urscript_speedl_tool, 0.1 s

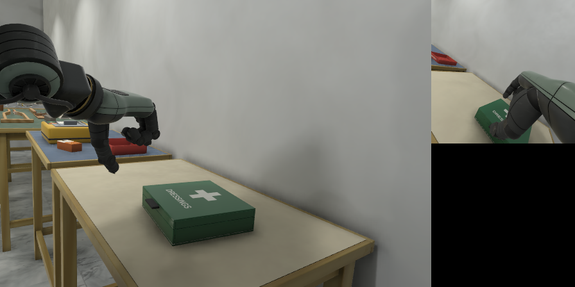R -156 119 572, 9 86 50, 50 -47 72, 46, tips 19 12 148, 19 100 150, 8 52 90, -13 49 80. Base. Camera 274, 1 16 99, 100 -7 0

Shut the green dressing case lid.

speedl(in_tool([-0.001, -0.001, -0.006, 0.03, 0.01, -0.01]), a=5)
rq_move(153)
set_thumb([0.000, 0.000, 0.000])
set_index([0.000, 0.000, 0.000])
set_middle([0.000, 0.000, 0.000])
set_ring([0.000, 0.000, 0.000])
set_base([0.000, 0.000, 0.00])
